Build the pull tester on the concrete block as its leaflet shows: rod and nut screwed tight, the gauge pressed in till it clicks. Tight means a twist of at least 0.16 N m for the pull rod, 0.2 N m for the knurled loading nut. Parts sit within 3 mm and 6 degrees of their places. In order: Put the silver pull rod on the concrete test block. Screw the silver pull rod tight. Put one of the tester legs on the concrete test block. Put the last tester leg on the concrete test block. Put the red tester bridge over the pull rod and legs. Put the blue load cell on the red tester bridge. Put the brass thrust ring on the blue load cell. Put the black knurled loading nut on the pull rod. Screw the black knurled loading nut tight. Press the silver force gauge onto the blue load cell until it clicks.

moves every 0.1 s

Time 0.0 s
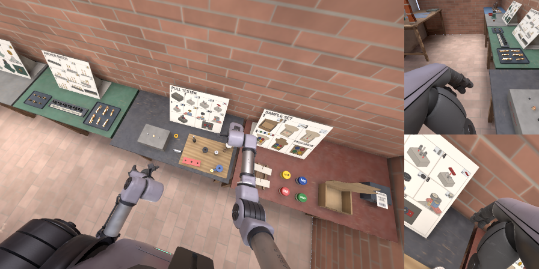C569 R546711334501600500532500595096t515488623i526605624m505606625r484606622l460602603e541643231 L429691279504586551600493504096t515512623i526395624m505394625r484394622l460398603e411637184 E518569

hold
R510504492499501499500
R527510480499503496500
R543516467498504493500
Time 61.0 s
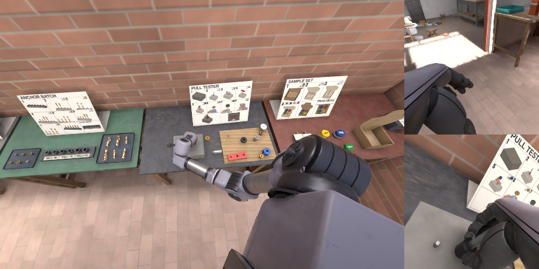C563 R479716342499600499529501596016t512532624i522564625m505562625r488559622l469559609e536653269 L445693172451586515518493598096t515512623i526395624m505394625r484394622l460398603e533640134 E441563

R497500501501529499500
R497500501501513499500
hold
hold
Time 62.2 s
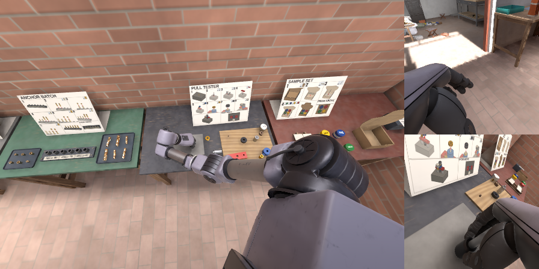C563 R479716342501600500594500534016t511533623i522565625m505563625r488559622l469559609e514642283 L445693172451586515518493598096t515512623i526395624m505394625r484394622l460398603e533640134 E441563

hold
R499500501
R499500501501501500500t514537480i498476490
hold
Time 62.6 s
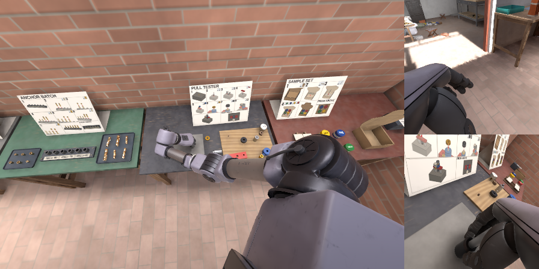C563 R479716341501600500594500533016t511533623i522565625m505563625r488559622l469559609e513642284 L445693172451586515518493598096t515512623i526395624m505394625r484394622l460398603e533640134 E441563

hold
R499500501500507500500
R499500501500513500500t515537480
R499499501501511500500
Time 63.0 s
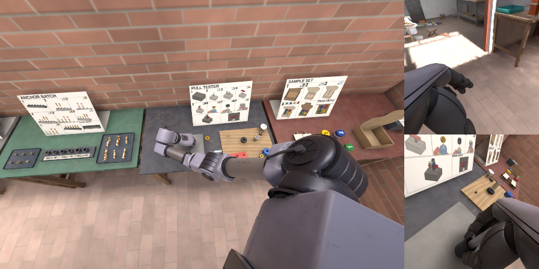C563 R479716341500600500597500526016t512533623i522565625m505563625r488559622l469559609e512640285 L445693172451586515518493598096t515512623i526395624m505394625r484394622l460398603e533640134 E441563

hold
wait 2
Rt512529488i498481493m500491496
Rt504511497i499493498m500497499
Rt500499500i500501500m500501500
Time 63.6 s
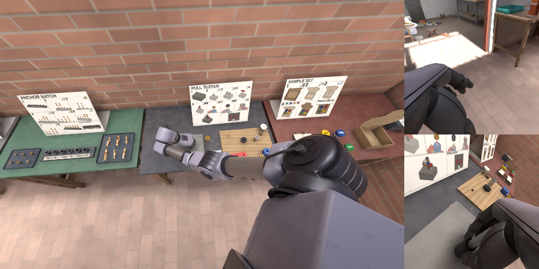C563 R479716341500600500598500522017t512532624i522565625m505563625r488559622l469559609e511640286 L445693172451586515518493598096t515512623i526395624m505394625r484394622l460398603e533640134 E441563

Rr500501500l500501500
R499500501t501500500i500501500m500501500r500502500l500502500
R499500501500501500500t501500500r500502500
Rt501498500i500503500m500502500r500504500l499504500
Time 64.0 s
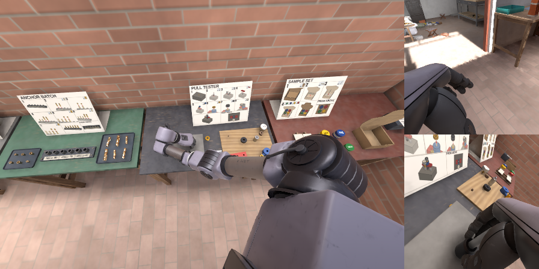C563 R479716342500600500598500521021t512530624i522567625m505565625r488560622l469561609e511640286 L445693172451586515518493598096t515512623i526395624m505394625r484394622l460398603e533640134 E441563

Rt502492500i501507500m500507500r499508500l498508500
Rt503492500m500508500r499510500l498509500
Rt502495500i500503500m500505500l499507500
Rm500501500l499504500
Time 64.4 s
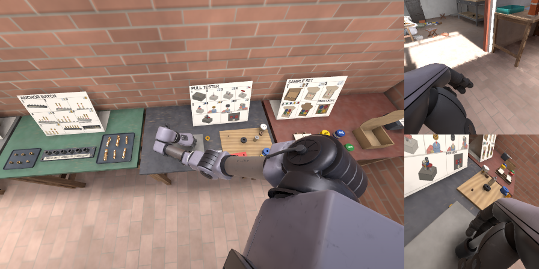C563 R479716342500600500598500521035t515522624i523573626m505572625r487570622l467570609e511640286 L445693172451586515518493598096t515512623i526395624m505394625r484394622l460398603e533640134 E441563

R500495499t500498501i500501500m500501500r500504500l499504500
R500489499i500501500
R500480500i500500499
R500474503501499500500i500500499m500501500l500502500
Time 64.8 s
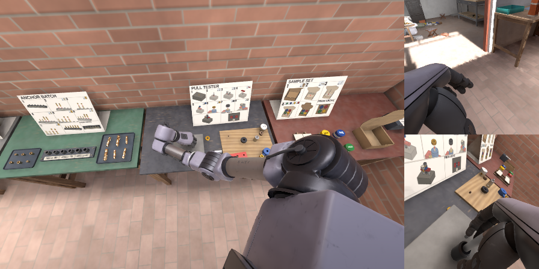C563 R479710342500600500598500521038t514520625i523573625m505573625r487574622l466574609e513641285 L445693172451586515518493598096t515512623i526395624m505394625r484394622l460398603e533640134 E441563

R504471510503498500500t501496500i500504500m500504500r500504500l499505500
R509472519506497500500t501495500m500505500r500505500l499505500
R519474531510496499500i500504501
R528475541513494499500
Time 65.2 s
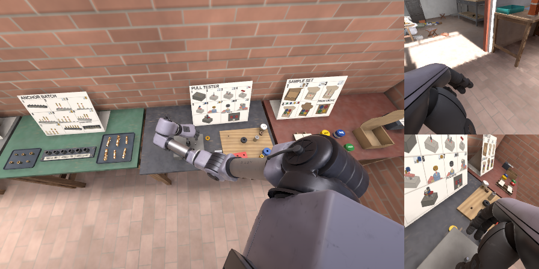C563 R484698352500599511597497526047t515516625i523578626m505578625r486578622l465578609e518644285 L445693172451586515518493598096t515512623i526395624m505394625r484394622l460398603e533640134 E441563

R537478545515493499500
R542480545517491498500
R545483541517490497500
R548486537516489496500
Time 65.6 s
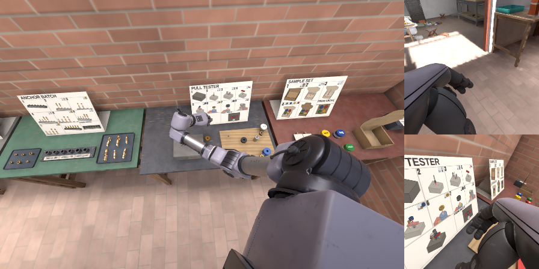C563 R501690370500594533592488537048t515515625i523578626m505578625r486578622l465579609e534649289 L445693172451586515518493598096t515512623i526395624m505394625r484394622l460398603e533640134 E441563

R554490534514488496500
R557495529511488495500
R562501522508487495500
R562507515505487496500
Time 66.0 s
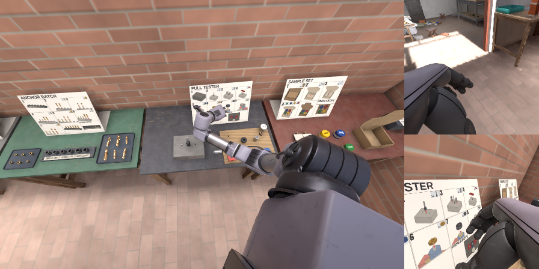C563 R525688382498589546583476550048t515515625i523578626m505578625r486578622l465579609e561651292 L445693172451586516518493598096t515512623i526395624m505394625r484394622l460398603e533640133 E441563

R564514506500488497500
R563519500496490498500
R561522493493493498500
R560524488490495499500
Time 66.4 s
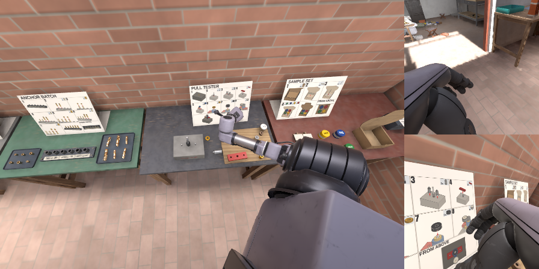C563 R550697381495592540575477562048t515515625i523578626m505578625r486578622l465579609e591642294 L445693172451586516518493598096t515512623i526395624m505394625r484394622l460398603e533640133 E441563

R558524482488498499500
R557524479486500499500
R557523476485502499500
R556521474485504499500
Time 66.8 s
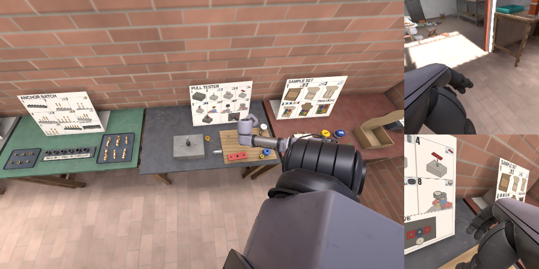C563 R574707371496598521575489565048t515515625i523578626m505578625r486578622l465579609e610628296 L445693172451586516518493598096t515512623i526395624m505394625r484394622l460398603e533640133 E441563

R556519471485506499500
R551517471486507499500
R542514475489507498500
R532511481491506498500
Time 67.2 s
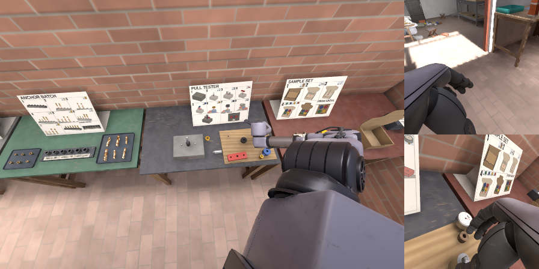C563 R593713360499600504581498559048t515515625i523578626m505578625r486578622l465579609e620616298 L445693172451586515518493598096t515512623i526395624m505394625r484394622l460398603e533640133 E441563

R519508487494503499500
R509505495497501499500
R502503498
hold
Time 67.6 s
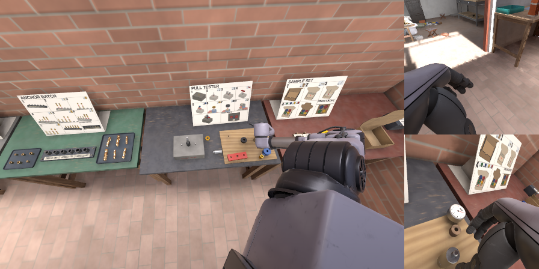C563 R597715357500600500582500557048t515515625i523578626m505578625r486578622l465579609e621615298 L445693172451586515518493598096t515512623i526395624m505394625r484394622l460398603e533640134 E441563

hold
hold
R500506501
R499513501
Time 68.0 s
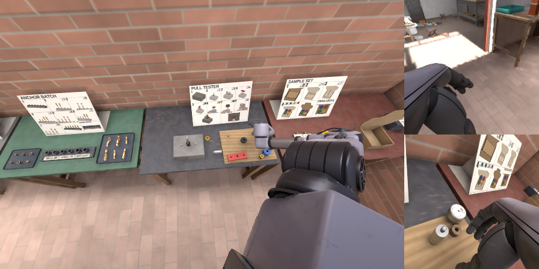C563 R597717357500600500582500557048t515515625i523578626m505578625r486578622l465579609e621616297 L445693172451586515518493598096t515512623i526395624m505394625r484394622l460398603e533640134 E441563

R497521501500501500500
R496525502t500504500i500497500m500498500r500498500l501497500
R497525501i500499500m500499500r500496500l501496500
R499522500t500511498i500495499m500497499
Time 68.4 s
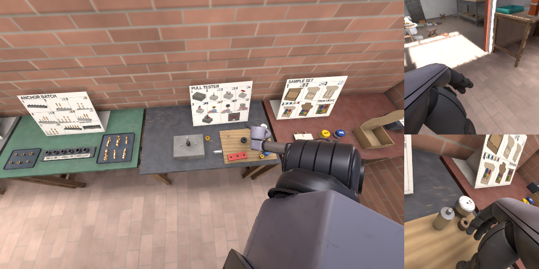C563 R596727358500600500582500557043t515519625i523577626m505577625r487576622l466576609e614627292 L445693172451586515518493598096t515512623i526395624m505394625r484394622l460398603e533640134 E441563

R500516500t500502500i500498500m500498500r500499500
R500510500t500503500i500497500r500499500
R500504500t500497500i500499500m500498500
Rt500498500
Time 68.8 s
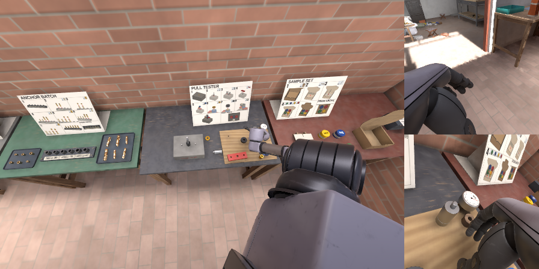C563 R596730358500600500582500557037t515521624i523573625m505574625r487575622l466575609e611631290 L445693172451586515518493598096t515512623i526395624m505394625r484394622l460398603e533640134 E441563

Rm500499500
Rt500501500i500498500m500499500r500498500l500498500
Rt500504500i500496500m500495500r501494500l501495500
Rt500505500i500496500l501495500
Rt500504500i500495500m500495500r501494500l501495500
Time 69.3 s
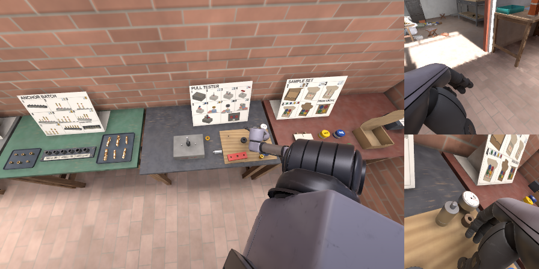C563 R596730358500600500582500557031t515524624i523570625m505570625r487570622l467571609e611631290 L445693172451586515518493598096t515512623i526395624m505394625r484394622l460398603e533640134 E441563

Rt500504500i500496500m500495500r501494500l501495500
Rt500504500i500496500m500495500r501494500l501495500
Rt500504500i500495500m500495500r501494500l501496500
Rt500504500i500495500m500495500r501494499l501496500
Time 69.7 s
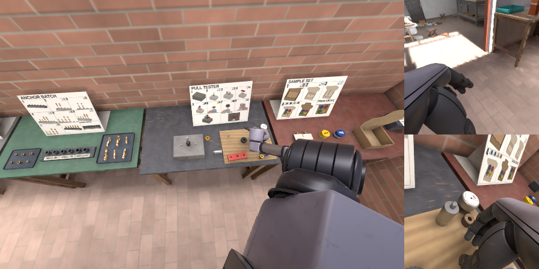C563 R596730358500600500582500557020t515529624i522564625m505564625r488562622l468565609e611631290 L445693172451586515518493598096t515512623i526395624m505394625r484394622l460398603e533640134 E441563

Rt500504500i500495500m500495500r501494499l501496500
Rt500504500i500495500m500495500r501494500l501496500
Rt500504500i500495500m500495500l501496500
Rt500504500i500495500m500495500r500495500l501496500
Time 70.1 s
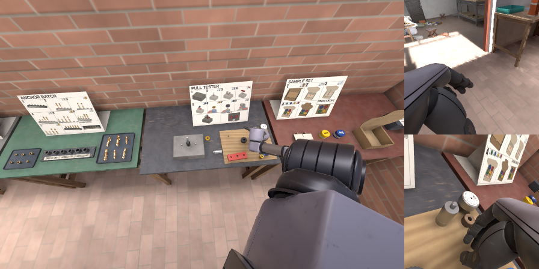C563 R596730358500600500582500557009t515533624i521558625m505557625r489555622l469559609e611631290 L445693172451586515518493598096t515512623i526395624m505394625r484394622l460398603e533640134 E441563

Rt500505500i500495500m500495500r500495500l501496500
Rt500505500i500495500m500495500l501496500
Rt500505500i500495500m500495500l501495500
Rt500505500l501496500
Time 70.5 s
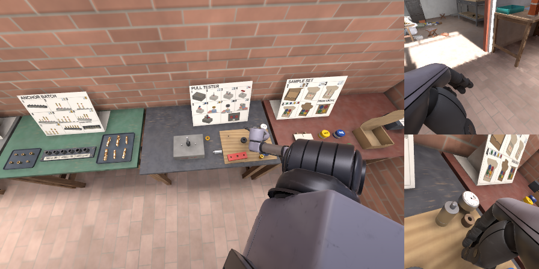C563 R596730358500600500582500557000t515539624i521552626m505551625r489551622l470554609e611631290 L445693172451586515518493598096t515512623i526395624m505394625r484394622l460398603e533640134 E441563

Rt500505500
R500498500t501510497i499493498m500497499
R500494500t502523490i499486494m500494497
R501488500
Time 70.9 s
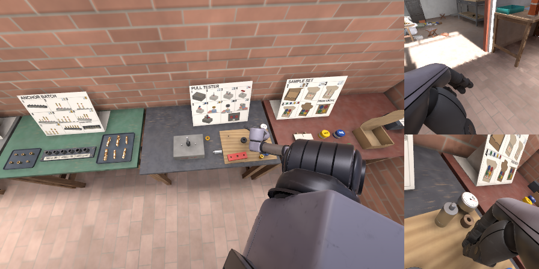C563 R596729358500600500582500557000t514544624i521551626m505550625r489551622l471552609e611630290 L445693172451586515518493598096t515512623i526395624m505394625r484394622l460398603e533640134 E441563

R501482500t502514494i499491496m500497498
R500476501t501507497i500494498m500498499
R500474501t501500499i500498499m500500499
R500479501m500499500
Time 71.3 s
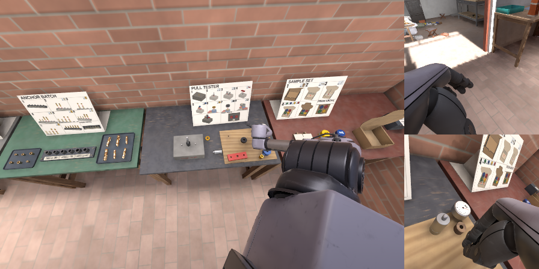C563 R596719358500600501582499557000t515542624i521552626m505550625r489551622l471552609e618622294 L445693172451586515518493598096t515512623i526395624m505394625r484394622l460398603e533640134 E441563

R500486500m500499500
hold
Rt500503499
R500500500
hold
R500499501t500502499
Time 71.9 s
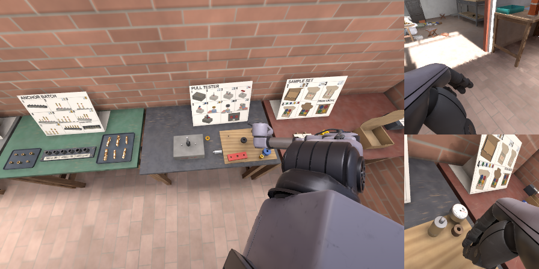C563 R596717358500600500582500557000t515541623i521552625m505550625r489551622l471552609e620618297 L445693172451586515518493598096t515512623i526395624m505394625r484394622l460398603e533640134 E441563

R500498505t500495501i500505501m500507501r499507501l499506501
R500496512t500483501i501513501m500515501r499514501l497517501
R500491529t500475501i502523501m500526501r498525500l496520501
R500488542499500501500t500478500i502524500m500518499r498519500l496520499
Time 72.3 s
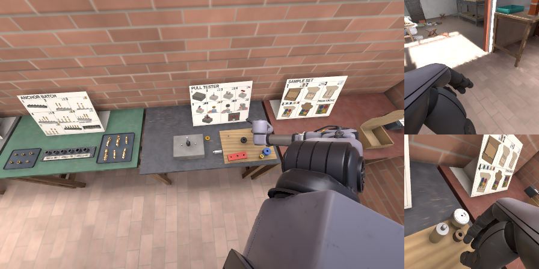C563 R596715363500600500582500557021t515527625i522564627m505564626r488564623l468567611e619616301 L445693172451586515518493598096t515512623i526395624m505394625r484394622l460398603e533640134 E441563

R500493537i501515499m500514499r499511499
R499501523r499506499
R500507507t500499500m500504500
R500507502
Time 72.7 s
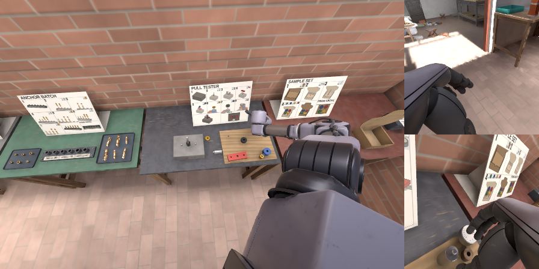C563 R596714374499600499582501557048t515515624i523578626m505578625r486578622l465579609e615617307 L445693172451586515518493598096t515512623i526395624m505394625r484394622l460398603e533640134 E441563

hold
hold
hold
R499507500
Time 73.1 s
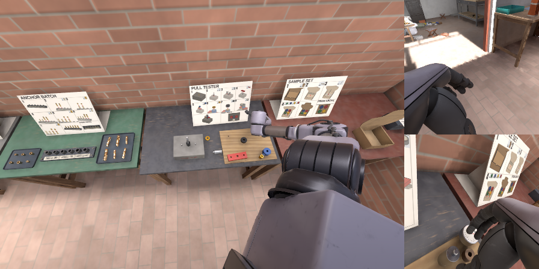C563 R596715374499600499582501557048t515515624i523579626m505578625r486579622l465579609e614618306 L445693172451586515518493598096t515512623i526395624m505394625r484394622l460398603e533640134 E441563

R499514501
R498521502501500500500
R498525503t500503500i500498500m500498500r500498500l500498500
R498526501501499499500t500501500m500499500r500495500l501496500
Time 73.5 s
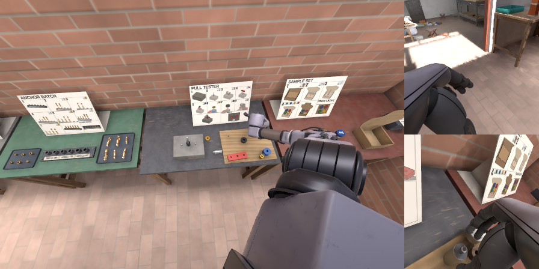C563 R595723375499600500582501557047t515515624i523578626m505578625r486579622l465578609e608627302 L445693172451586515518493598096t515512623i526395624m505394625r484394622l460398603e533640134 E441563

R498523500t501511499i500494500m500497500
R499516500t500501500i500498500m500499500r500499500l500499500
R500510500t500503500i500497500m500499500r500499500l500499500
R501505500t500498501m500498500
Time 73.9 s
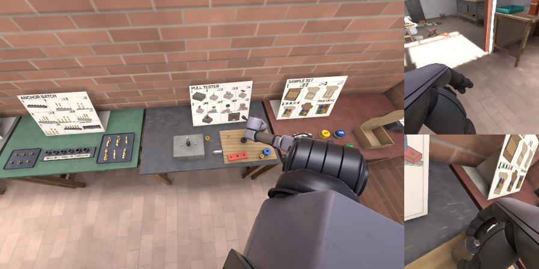C563 R595730376500600500582500557040t515520624i523574626m505576625r487575622l466575609e601634300 L445693172451586515518493598096t515512623i526395624m505394625r484394622l460398603e533640134 E441563

Ri500499500
hold
Rt500502500i500498500m500499500r500498500l500498500
Rt500506500i499494500m500496500r500495500l501495500
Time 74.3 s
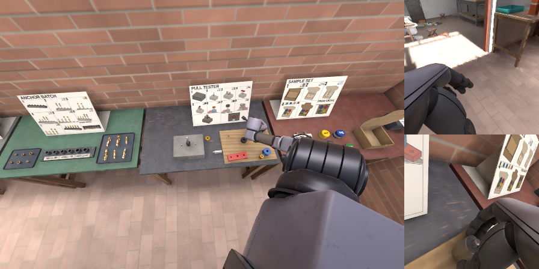C563 R595731375500600500582499557037t515520625i523572626m505574625r487573622l466574609e601634299 L445693172451586515518493598096t515512623i526395624m505394625r484394622l460398603e533640134 E441563

Rm500495500l501495500
Rt500506500i499494500m500495500r500495500l501495500
Rt500505500i499494500m500495500r500495500l501495500
Rt500505500i500499500m500495500r500495500l501495500
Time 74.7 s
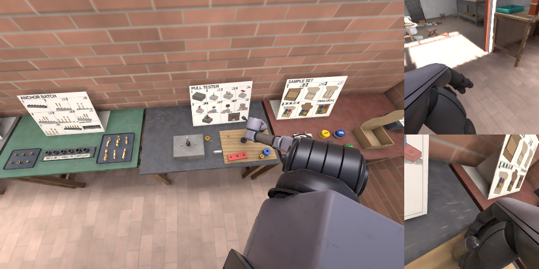C563 R595730375500600500582499557025t515527625i522567626m505568625r487567622l468568609e601634299 L445693172451586515518493598096t515512623i526395624m505394625r484394622l460398603e533640134 E441563

Rt500503499m500495500r500495500l501495500
Rt500500499m500495500r500495500l501495500
Rt501509497i499493498m500498499r500495500l501496500
Rt502524492i499484495m500495497
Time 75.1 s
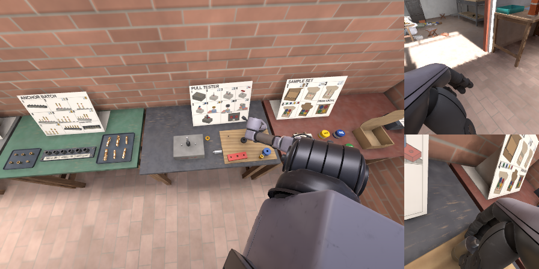C563 R595730375500600500582499557022t515528624i522566625m505565625r488560622l469561609e601634299 L445693172451586515518493598096t515512623i526395624m505394625r484394622l460398603e533640134 E441563

Rt503533487i498482494m500493496
R500497500t503531488l500499500
R500493500t505530488i498481494m500491497
R500487501m500490496
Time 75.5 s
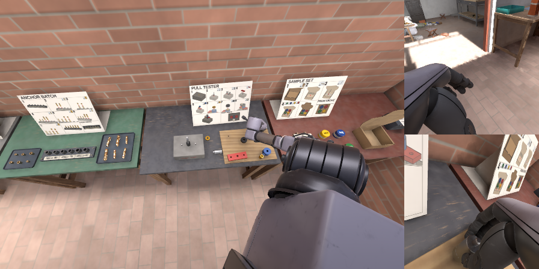C563 R595729375500600501582500557019t513532624i522566626m505566625r488559622l469560609e602633300 L445693172451586515518493598096t515512623i526395624m505394625r484394622l460398603e533640134 E441563

R500482501t507530488i498480493m500489496
R501475501t507532486i498478492m500488495
R501473500t507535483i498476491m500487495
R500477501t508538481i498474490m500486494
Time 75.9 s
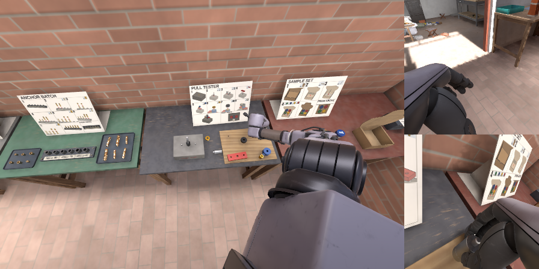C563 R595719375500600501582499557019t513532623i522566626m505566625r488559622l469560609e610625302 L445693172451586515518493598096t515512623i526395624m505394625r484394622l460398603e533640134 E441563

R499485501
R499493500
R501497500
hold
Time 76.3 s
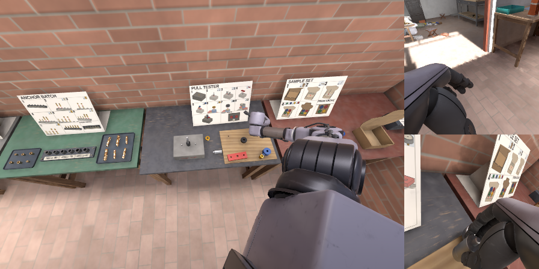C563 R595717375500600500582499557019t514532624i522566626m505566625r488559622l469560609e612621304 L445693172451586515518493598096t515512623i526395624m505394625r484394622l460398603e533640134 E441563

R500499500
R498499500
R492498502500500501500
R483497504500499502500
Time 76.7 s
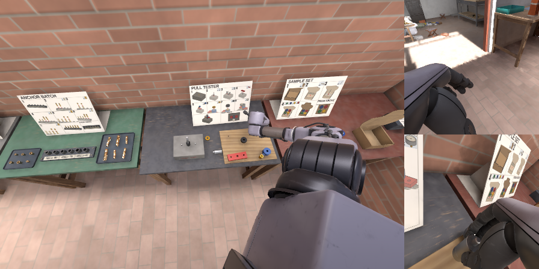C563 R593716376499600500582500558019t514532624i522566626m505566625r488559622l469560609e612622305 L445693172451586515518493598096t515512623i526395624m505394625r484394622l460398603e533640134 E441563

R466493507501498505500
R450488509502496507500
R440484511503495508500
R438481511502495508500
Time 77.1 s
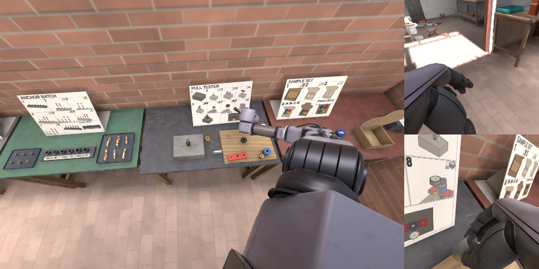C563 R575712379491600503579505561019t514532624i522566626m505566625r488559622l469560609e607625306 L445693172451586515518493598096t515512623i526395624m505394625r484394622l460398603e533640134 E441563

R439478510502495508500
R440475509503494508500
R439472508503493508500t509537482m500485494
R441471507503493508500
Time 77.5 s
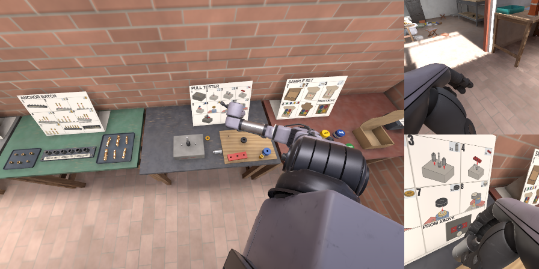C563 R546701383479598505571512569019t515532624i522566626m505566625r488559622l469560609e599631308 L445693172451586515518493598096t515512623i526395624m505394625r484394622l460398603e533640134 E441563

R443468505503493508500
R443466504503492508500
R444464502503490507500
R444462499503488507500
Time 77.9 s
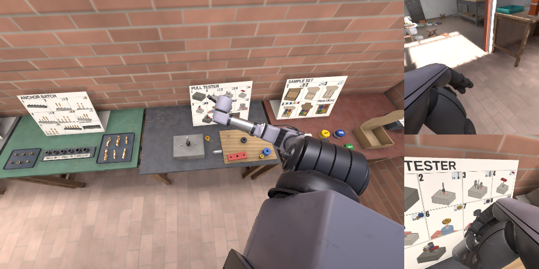C563 R523687384468595506561516578019t516532624i522567626m505565625r488559622l469560609e589635310 L445693172451586515518493598096t515512623i526395624m505394625r484394622l460398603e533640134 E441563

R445461496503487506500
R446461493503485505500
R446462490504482504500
R448464486504479503500
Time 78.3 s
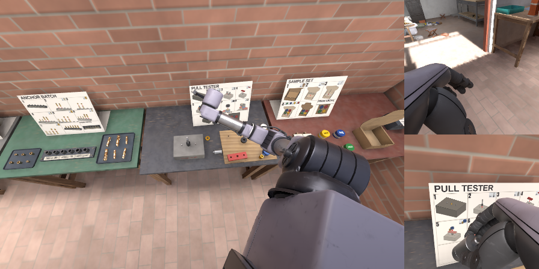C563 R500671381461592502540515590019t516532624i522567626m505565625r488559622l469560609e576640310 L445693172451586515518493598096t515512623i526395624m505394625r484394622l460398603e533640134 E441563

R447468479505473501500
R448475474506469498500
R454489469507466495500
R457501465509463493500
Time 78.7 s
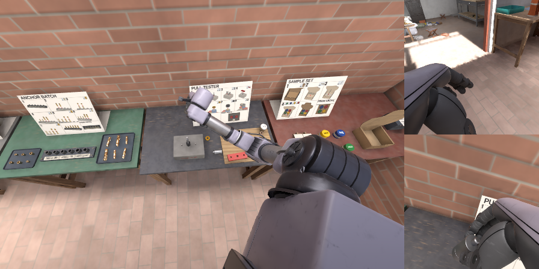C563 R480663369467594493497506600019t516532624i522567626m505565625r488559622l469560609e561646304 L445693172451586515518493598096t515512623i526395624m505394625r484394622l460398603e533640134 E441563

R464518462510462491500
R471531462510463490500
R477543462510464489500
R482550464510467490500
